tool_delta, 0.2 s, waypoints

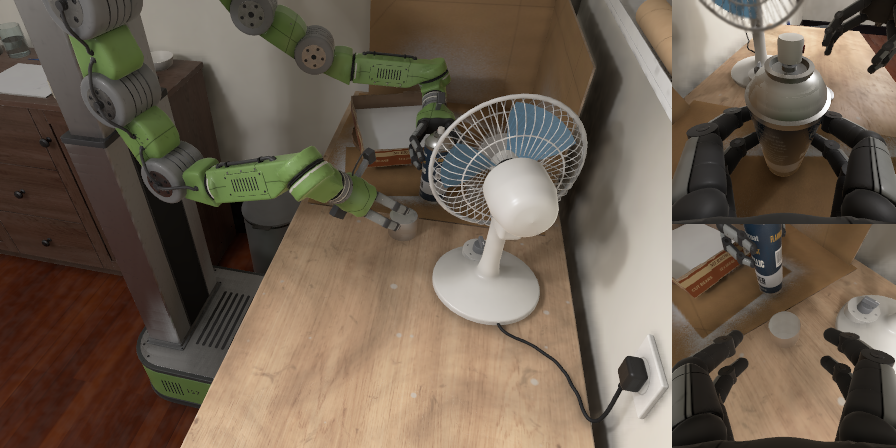R 78 631 790, 55 67 49, 67 -1 -74, 90, tips 19 -53 146, 18 53 147, -18 53 146, -18 -53 146. L 226 639 969, -4 45 -89, -100 0 5, 57, tips 18 38 146, 18 -35 146, -18 -35 146, -18 39 146. Camera 746, -1 65 76, 100 2 0

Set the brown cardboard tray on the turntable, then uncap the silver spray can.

R505501489501500500501t500500500i500500500m500500500r500500500 L500500500500500500485t500472492i500542484m500542485r500458487
